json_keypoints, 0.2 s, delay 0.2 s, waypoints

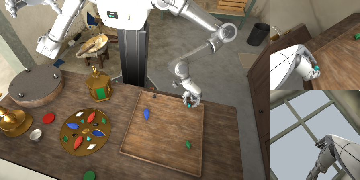R 594 -76 590, 73 67 -13, 67 -69 28, 104, tips 9 -10 133, 25 112 135, 7 113 135, -11 113 131. L 407 493 28, 17 -1 -99, -12 -99 -1, 13, tips 15 -30 134, 17 -71 136, 7 -47 80, -11 -44 71. Base. Camera 995 356 806, -60 -19 -77, -28 96 -2
{"right": {"points": [506.0, -155.6, 606.1, 552.4, -33.2, 573.0, 635.6, -118.1, 607.2], "thumb": [8.8, -9.9, 133.1], "index": [24.9, 112.2, 134.9], "middle": [6.5, 112.7, 135.3], "ring": [-11.4, 113.1, 131.3]}, "left": {"points": [386.6, 493.9, 145.9, 405.1, 476.4, 27.5, 409.0, 509.4, 27.9], "thumb": [15.1, -29.7, 134.3], "index": [16.5, -71.2, 135.6], "middle": [6.8, -47.1, 80.2], "ring": [-10.8, -43.5, 71.2]}, "base": [0.0, 0.0, 0.000]}

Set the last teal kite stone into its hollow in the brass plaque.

{"right": {"points": [505.6, -156.3, 606.0, 552.1, -33.9, 573.1, 635.3, -118.8, 607.3]}, "left": {"points": [386.0, 494.2, 140.7, 406.3, 482.6, 22.5, 408.9, 504.0, 22.8], "thumb": [16.8, -38.0, 134.3], "index": [17.6, -62.7, 135.7], "middle": [6.7, -47.8, 80.2], "ring": [-10.8, -42.9, 71.0]}, "base": [0.0, -0.1, 0.000]}
